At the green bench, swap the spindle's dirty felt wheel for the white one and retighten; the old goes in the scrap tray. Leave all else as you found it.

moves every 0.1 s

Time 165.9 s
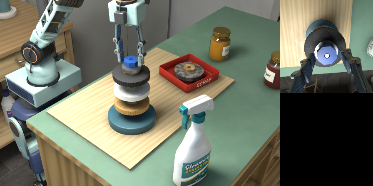C536 R491639494506600493593492465059e435610556

R500500499497446504500
R501500500497446504500
R500500501497447504500
R500500500498447504500
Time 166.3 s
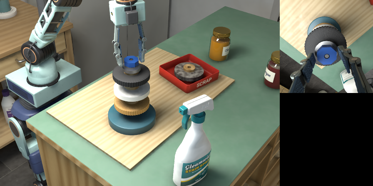C536 R492639494506600493589498545059e433609555

R500500500498446504500
R500501500497447504500
R499500500497446504500
R500499500497446504500
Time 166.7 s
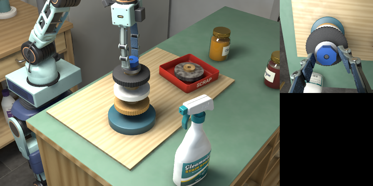C536 R491638494505600493529505596059e432609553

R500500499497446504500e499501499
R500500500497446504500
R500500501498446504500
R500500500498447504500
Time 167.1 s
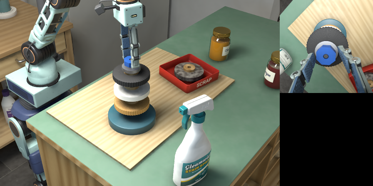C536 R491639494505600494449508586059e431610552

R500501499497446504500
R500500500497446503500
R500499501497446503500
R500500500497446504500
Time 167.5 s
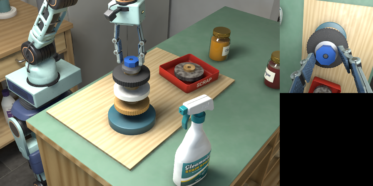C536 R491638494506600493402507521059e429609551

R501501500497446504500
R500501500497446504500
R500500500497446504500
R500499500498459503500
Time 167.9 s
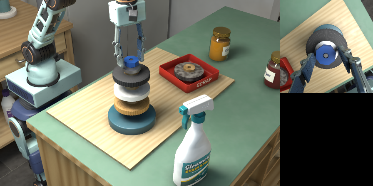C536 R491639494506600493413501451059e428609550

R500500500499481501500
R500500500
hold
R500500500500501500477
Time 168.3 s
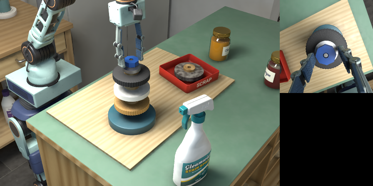C536 R491639494506600493423500437059e427609550

hold
hold
hold
hold
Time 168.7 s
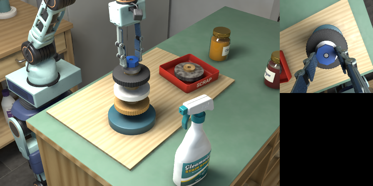C536 R492639494506600493422500437047e427609550

hold
hold
hold
hold
hold
